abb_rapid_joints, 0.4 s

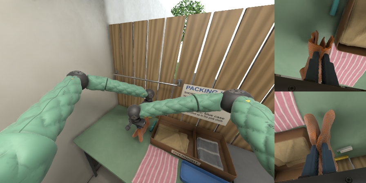R joints 92 13 -105 112 -112 83 -63, 643 136 253, 30 -8 -95, 25 97 0, 8. L joints 98 31 -113 96 -79 75 -134, 785 100 253, -13 4 -99, -25 -97 0, 7. Torso joints 831. Base. Camera 157 25 819, 86 22 -46, 25 -97 0
T_ROB_R: MoveAbsJ [91.5,13.4,-105.4,111.9,-111.6,83.2,-63.4], vmax, fine, tool0;
T_ROB_R: g_MoveTo 8.3;
T_ROB_L: MoveAbsJ [98.1,30.9,-113.5,95.7,-79.3,75.5,-133.6], vmax, fine, tool0;
T_ROB_L: g_MoveTo 7.2;
Set_torso [831.2];
Set_base [0.0,0.0,0.0];

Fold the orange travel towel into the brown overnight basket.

T_ROB_R: MoveAbsJ [91.6,13.7,-105.4,112.1,-111.4,83.2,-63.5], vmax, fine, tool0;
T_ROB_R: g_MoveTo 4.4;
T_ROB_L: MoveAbsJ [98.2,30.6,-113.5,95.6,-79.1,75.3,-133.4], vmax, fine, tool0;
T_ROB_L: g_MoveTo 4.6;
